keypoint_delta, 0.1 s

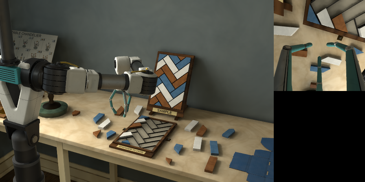R -80 861 1756, 0 100 0, -64 0 -77, 62, tips 0 -37 200, 32 19 199, -32 19 199. Base. Camera 916, 0 38 92, 100 0 0

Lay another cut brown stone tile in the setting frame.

R422499523489501513510500488t500500500i500500500m500500500 B500500500
